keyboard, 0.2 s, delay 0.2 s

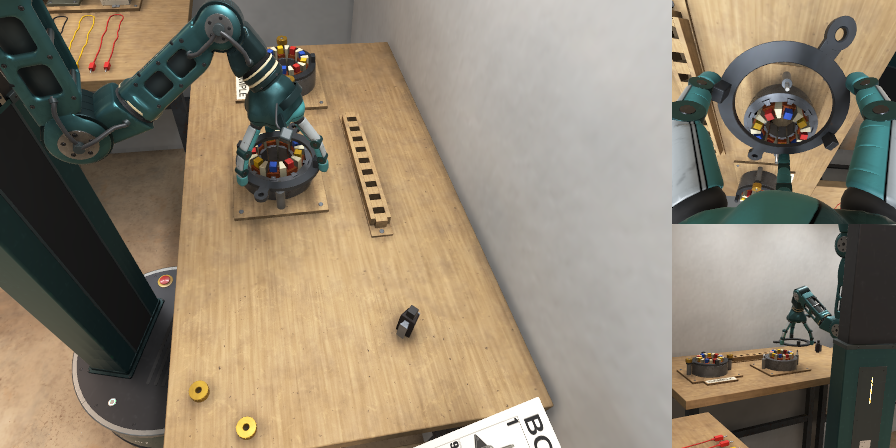R -79 534 576, 1 100 -1, -97 1 23, 148, tips 0 -84 152, 71 41 152, -73 42 152. Base. Camera 665, 4 78 62, 100 -5 0

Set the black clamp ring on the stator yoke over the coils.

> a5 f1 w21 q6 x12
